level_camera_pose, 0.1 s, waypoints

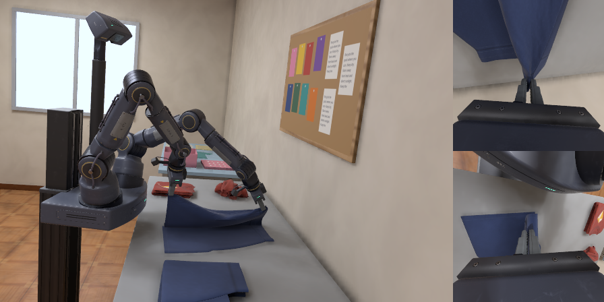R -187 443 1518, -15 91 38, -27 -41 87, 3. L 215 516 1665, 45 81 37, -23 -30 93, 7. Base. Camera 642, 2 16 99, 100 -10 0
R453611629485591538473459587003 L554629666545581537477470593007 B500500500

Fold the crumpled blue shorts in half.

R455617623485592536473462588000 L554633662544582536477472593005
